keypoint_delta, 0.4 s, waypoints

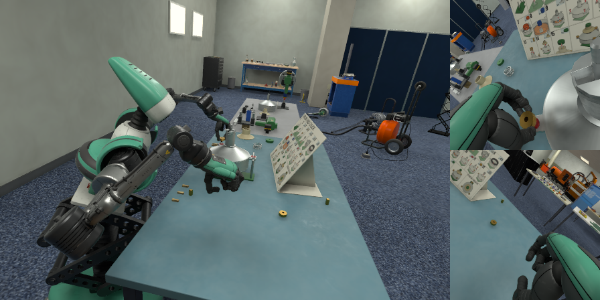R 32 392 661, 13 98 12, 96 -16 22, 15, tips 17 26 106, 17 68 107, 7 43 74, -10 40 66, -21 39 59. L 22 452 1297, 2 100 -1, -79 1 -62, 22, tips 15 -29 124, 24 -66 125, 6 -66 125, -10 -43 56, -22 -42 51. Base. Camera 598, 3 37 93, 100 -8 0

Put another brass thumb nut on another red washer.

R500500500496501499504499501t500500500i500500500m500500500r500500500l500500500 L500502500511500509488500490t501487496i499506498m500507497r500500500l501501501 B500500500
